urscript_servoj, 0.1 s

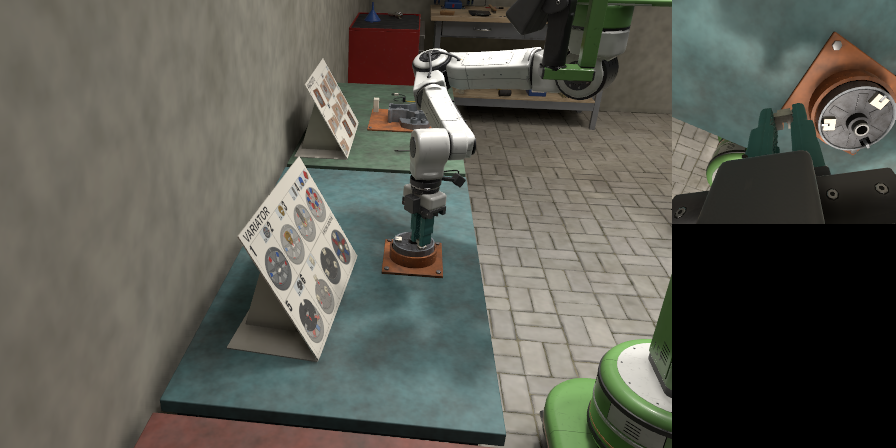R joints 29 84 -113 133 70 -77 64, 670 185 120, 0 1 -100, 68 -74 0, 17. Torso joints 539. Base. Camera 689 1459 799, 13 -88 -46, -99 -15 1
servoj([0.5122, 1.4706, -1.9699, 2.3189, 1.2188, -1.3484, 1.1215])
rq_move(209)
set_torso([0.539])
set_base([0.000, 0.000, 0.0000])

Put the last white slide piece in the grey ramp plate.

servoj([0.6804, 1.5364, -2.0414, 2.4059, 1.1834, -1.2900, 0.8888])
rq_move(255)
set_torso([0.538])
set_base([0.000, 0.000, 0.0003])
